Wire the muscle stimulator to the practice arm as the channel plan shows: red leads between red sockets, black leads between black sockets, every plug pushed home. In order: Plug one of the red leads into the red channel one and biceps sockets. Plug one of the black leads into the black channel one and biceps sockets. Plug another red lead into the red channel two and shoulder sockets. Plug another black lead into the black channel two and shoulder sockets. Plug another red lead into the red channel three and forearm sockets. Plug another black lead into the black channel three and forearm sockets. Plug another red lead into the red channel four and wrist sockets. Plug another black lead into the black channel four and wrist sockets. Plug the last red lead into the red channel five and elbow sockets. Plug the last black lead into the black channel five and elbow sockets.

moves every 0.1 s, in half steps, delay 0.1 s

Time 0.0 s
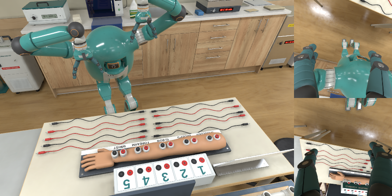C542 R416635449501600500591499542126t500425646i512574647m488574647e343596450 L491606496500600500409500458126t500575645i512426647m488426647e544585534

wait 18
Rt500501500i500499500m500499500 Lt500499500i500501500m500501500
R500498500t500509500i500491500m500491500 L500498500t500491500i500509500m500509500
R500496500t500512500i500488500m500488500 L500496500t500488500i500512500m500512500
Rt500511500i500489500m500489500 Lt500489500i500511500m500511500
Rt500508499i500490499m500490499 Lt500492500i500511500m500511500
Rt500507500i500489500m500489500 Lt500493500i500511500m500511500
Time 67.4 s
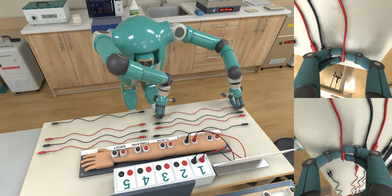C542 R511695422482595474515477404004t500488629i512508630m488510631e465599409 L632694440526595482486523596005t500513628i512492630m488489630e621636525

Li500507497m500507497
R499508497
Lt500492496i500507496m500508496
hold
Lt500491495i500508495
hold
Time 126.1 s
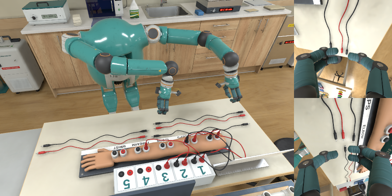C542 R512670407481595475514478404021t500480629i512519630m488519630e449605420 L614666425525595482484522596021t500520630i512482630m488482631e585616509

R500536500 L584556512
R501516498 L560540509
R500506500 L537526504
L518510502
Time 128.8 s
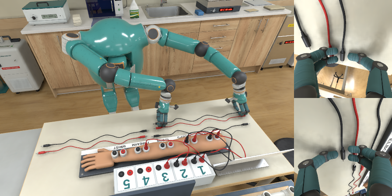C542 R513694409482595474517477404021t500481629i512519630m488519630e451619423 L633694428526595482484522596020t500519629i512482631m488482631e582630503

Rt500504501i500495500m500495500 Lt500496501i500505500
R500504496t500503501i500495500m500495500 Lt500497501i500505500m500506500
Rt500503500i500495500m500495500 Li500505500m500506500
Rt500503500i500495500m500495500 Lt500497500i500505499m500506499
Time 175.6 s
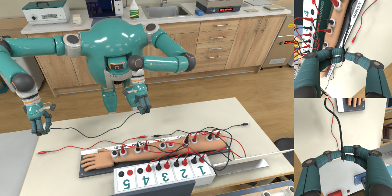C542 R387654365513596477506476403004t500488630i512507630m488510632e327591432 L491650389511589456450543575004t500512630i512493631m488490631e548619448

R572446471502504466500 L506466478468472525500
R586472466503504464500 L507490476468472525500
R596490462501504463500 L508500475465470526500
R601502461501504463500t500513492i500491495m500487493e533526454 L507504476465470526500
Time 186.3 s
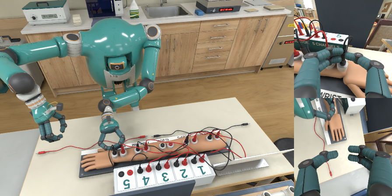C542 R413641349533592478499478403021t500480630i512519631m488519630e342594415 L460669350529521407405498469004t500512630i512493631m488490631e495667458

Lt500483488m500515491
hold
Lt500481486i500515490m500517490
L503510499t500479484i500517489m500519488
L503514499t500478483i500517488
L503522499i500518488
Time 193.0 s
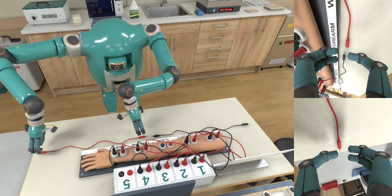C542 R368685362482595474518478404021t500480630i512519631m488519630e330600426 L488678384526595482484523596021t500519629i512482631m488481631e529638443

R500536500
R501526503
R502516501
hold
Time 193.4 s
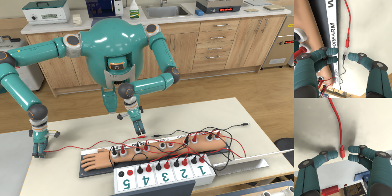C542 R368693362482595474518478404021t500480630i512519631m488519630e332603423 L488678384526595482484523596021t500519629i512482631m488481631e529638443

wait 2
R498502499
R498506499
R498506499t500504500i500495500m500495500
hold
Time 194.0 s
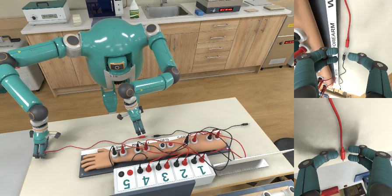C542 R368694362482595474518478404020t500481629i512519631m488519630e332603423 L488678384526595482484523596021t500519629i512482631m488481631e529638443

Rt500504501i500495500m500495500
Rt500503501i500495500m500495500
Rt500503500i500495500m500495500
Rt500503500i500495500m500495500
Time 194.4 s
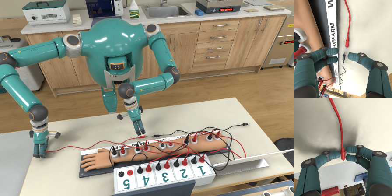C542 R368695362482595475518478404010t500485629i512513631m488512630e332603423 L488678384526595482484523596021t500519629i512482631m488481631e529638443

Rt500503500i500495500m500495500
Rt500499501i500495500m500499500
R500506500t500501499i500498499m500498499
R498508499t500507496i500494496m500493496
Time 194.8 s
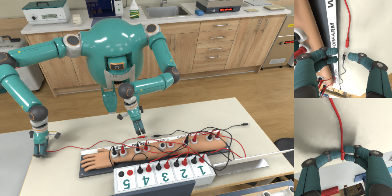C542 R368695362482595474518478404005t500487629i512509631m488510631e332603423 L488678384526595482484523596021t500519629i512482631m488481631e529638443

Rt500514492i500489493m500488493
Rt500515491i500488493m500486492
R498508499
hold
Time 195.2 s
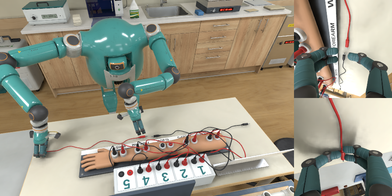C542 R368695362482595474518478404004t500487629i512507630m488510631e332604423 L488678384526595482484523596021t500519629i512482631m488481631e529638443

hold
R498510499t500515490
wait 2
R498502499
R500490500
R500472507502500501500
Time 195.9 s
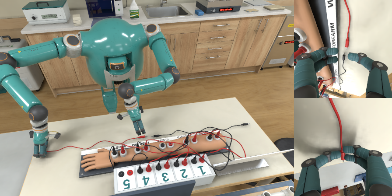C542 R368695362482595475518478404004t500487629i512507630m488510631e332604423 L488678384526595482484523596021t500519629i512482631m488481631e529638443

R503456523504502500500t500513493i500491495m500488494
R504452547510506499500t500512493i500492495
R504454570518510497500
R503458591523512497500t500513492i500491495
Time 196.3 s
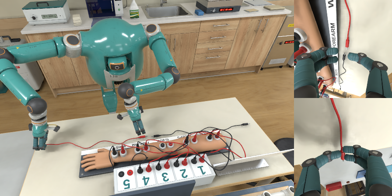C542 R368686369481596480515483403004t500487630i512507630m488510632e330599426 L488678384526595482484523596021t500519629i512482631m488481631e529638443

R504464605527512498500t500514491i500489494m500486492
R503466610530512497500t500516489i500488493m500485491 L497500501500504500500
R502466609528514496500m500484491 L492502502500508500500e505488499
R495468600525512497500i500488492 L484502504500518500500e510478495
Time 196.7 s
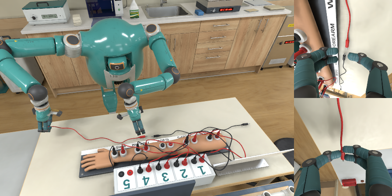C542 R369678392482598501506502400004t500487630i512507631m488510632e325593434 L488678384525595481486523596021t500519629i512482631m488481631e529638443

R486474588523510497500 L475500506500528500500e513472494
R475484564517508499500 L471502508500536500500e512474496
R466490540510504499500 L469500509500538500500e508482498
R467496520t500516489i500488493m500485491 L475502506500530500500
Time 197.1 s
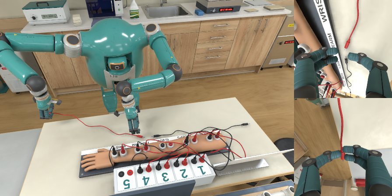C542 R365673408484598515500515401004t500487630i512507631m488510632e322587443 L483678385521595476507523597021t500519629i512482631m488481631e531632442

R476500509t500513492i500491495m500488493 L484502504502518501500
R487500502502502501500 L492500502502508501500
L497500501
R500500500500500500500
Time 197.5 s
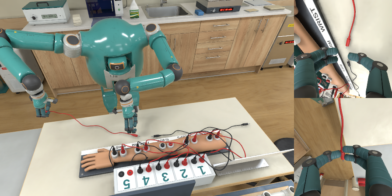C542 R360673410484597517499517401004t500487630i512507631m488510632e320584448 L479679386518595474519522596021t500519629i512482631m488481631e531632441

hold
L500502500
L499514502500504500500
L496528502500508500500
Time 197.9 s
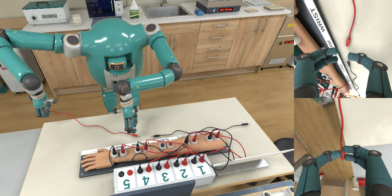C542 R360673410484597516499516401004t500487630i512507631m488510632e320584448 L479679386518595474519522596021t500519629i512482631m488481631e531632442

L495544504497512501500
L493552507497514501500
L494548506500512500500
L496538502
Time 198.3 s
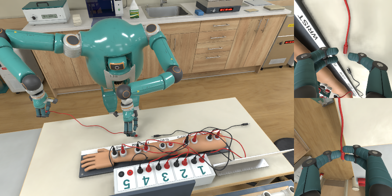C542 R360673410484597516499516401004t500487630i512507631m488510632e320584448 L478688387516595472527523593021t500519629i512482631m488481631e532636443

L499526502500502500500
L499516502
L499508502
hold
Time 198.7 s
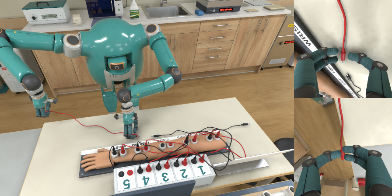C542 R360673410484597516499516401004t500487630i512507631m488510632e320584448 L478693387515595472529523593021t500519629i512482631m488481631e532639444

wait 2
L503502499
L501506498
L501506498t500496500i500505500m500505500
L501506498
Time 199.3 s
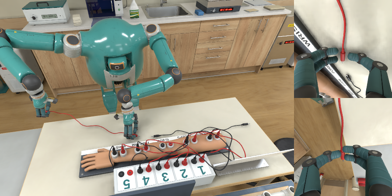C542 R360673410484597516499516401004t500487630i512507631m488510632e320584448 L478694387515595472529523593020t500519629i512482631m488481631e531639445

Li500505500m500505500
Lt500497501i500505500m500505500
Lt500497501i500505500m500505500
Lt500497501i500505500m500505500
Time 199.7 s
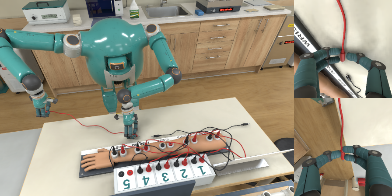C542 R360673410484597516499516401004t500487630i512507631m488510632e320584448 L478694387515595472529522593012t500516629i512487631m488486631e531639445

Lt500496500i500505500m500505500
Lt500501500i500501500m500501500
L501506498t500498498i500502498m500503498
L501508498
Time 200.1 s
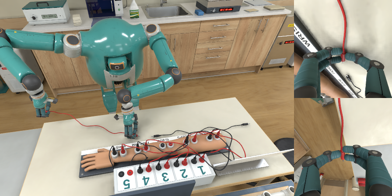C542 R360673410484597516499516401004t500487630i512507631m488510632e320584448 L478694387515595472529523593005t500513630i512491631m488490632e531639445

Lt500496499i500504498m500504498
L503508499t500496499m500505498
hold
L501510498t500495498i500505498m500506497
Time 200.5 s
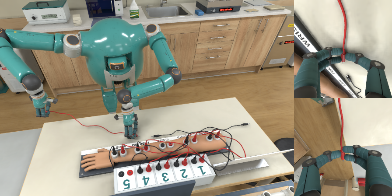C542 R360673410484597516499516401004t500487630i512507631m488510632e320584448 L478694387515595472529523593005t500513629i512491630m488490631e531640445

hold
hold
Lt500493497i500506497m500507497
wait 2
R511494490499500495500 L503500499t500492496i500507496m500508496
R524484480497502489500 L503490499
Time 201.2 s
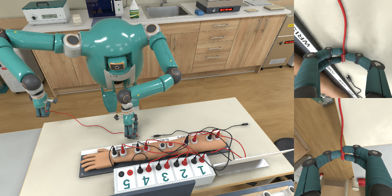C542 R360673410484597516499516401004t500487630i512507631m488510632e320584448 L478694387515595472529523593005t500513628i512492630m488490631e531640445

R543470468495506481500 L503466499498498503500
R559458457493506473500 L504440498496496507500t500490494i500508496m500509495
R572448448493508465500 L509420496493490515500m500510495
R578446442492508463500 L516406493489484522500t500489494
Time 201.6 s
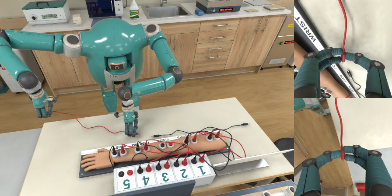C542 R369667404498599513498513401004t500487630i512507631m488510632e321585447 L478687387513595471527525593005t500513629i512493630m488490631e533637444

R581446440491508462500 L522396490486478527500t500488493i500509495m500511494
R581446440491510462500 L523390489486474531500e544468513
R580446441491510462500t500514491i500490494m500487493 L523388489485474533500
R581446440491508462500t500513492i500491494 L524390487483474532500
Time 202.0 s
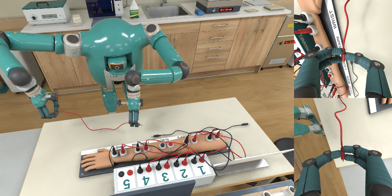C542 R387655391526596507495509401004t500487630i512507631m488510632e323586442 L482666385500593463507537593004t500513630i512493631m488490631e542631447

R581452440491508462500t500514491i500490494 L529406487484474535500t500487492i500510494m500512494
R582456438490508463500t500513492 L531424484484474535500t500488492m500511494
R585470437491508464500t500514491 L538452481481472535500t500488493i500509495
R589484435492508467500e526520453 L541476478479470539500
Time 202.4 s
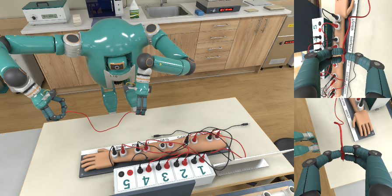C542 R406644378552585499491504401003t500487631i512507631m488510632e326588435 L488645382486586450479547586004t500513630i512493631m488490631e550628451

R592496434492508467500t500515490i500489493m500486492e535520446 L544492478480468540500t500487492i500510494m500512493
R595500434491508469500t500517488i500488492m500484490 L547500477480468540500t500488492m500511494
R592504434493508470500i500487492 L545504476478468540500
R592506434493508470500 L545504476478468540500
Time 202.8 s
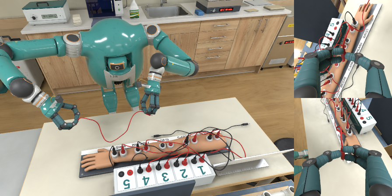C542 R426641364571570491486502401003t500488631i512507631m488510632e333593424 L497641377477571434447548570004t500513630i512493631m488490631e557638460

R593504432491508469500 L544504478479468539500t500487492m500512494e509554550
R593504432491508469500 L544504478480470540500t500488492
R592508434493508470500 L543504475479468541500
R592514437492506471500 L543508475478468540500t500487492m500512493
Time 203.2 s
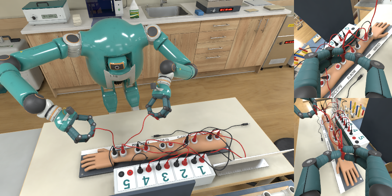C542 R446641350584552484481501402003t500488631i512507631m488510632e344604412 L506641372475552418420537548004t500513630i512493631m488490632e559649471

R590526438492506474500 L542516477479468539500
R583540441494506475500 L542530477480470537500
R577552446495506478500 L541554478482474533500t500485490i500511493m500513492
R570558451494506482500 L538572481485478528500t500487491m500512493
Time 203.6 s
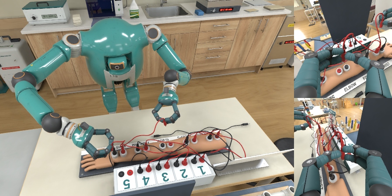C542 R466646336592534479477501403003t500488631i512507631m488510632e361620403 L515644366483533407404516523004t500513630i512493631m488490632e553664479

R553554462496504488500e581576498 L528572484487482520500t500485490m500513492
R536546475496502491500e563562504 L519560488492488514500t500487492i500510494m500512493
R517532487t500516489i500488492m500485491e537536504 L510540495496494507500
R508518495t500513491i500490494m500487493e515516502 L503522499
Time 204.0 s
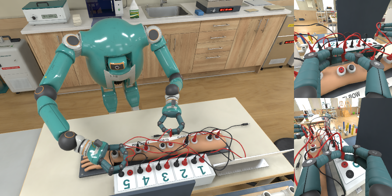C542 R478657328594523476475501403003t500488631i512507631m488510632e378636402 L522658362490522403401501510004t500513630i512493631m488490632e543676486

R501502498500502500500 L500506500
hold
hold
hold
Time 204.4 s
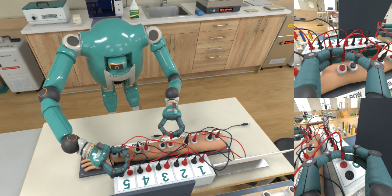C542 R479659327594523475474501404003t500487631i512507631m488510632e380638403 L523661362491521403400500509004t500513630i512493631m488490632e542677487

hold
R500506500 L500504500
R503512499 L500512500
R503520499 L501520498502498501500
R503524499 L501524498e499502506
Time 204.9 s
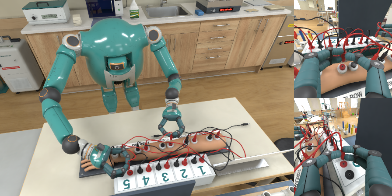C542 R479661327594523475474501404003t500487631i512507631m488510632e380639403 L523662362491521403400500509004t500513630i512493631m488490632e542677488

R503524499 L501522498e501500505
R505518499 L501518498e500502504
R501516498 L498518499e496504502
R501516498 L498516499e495504504
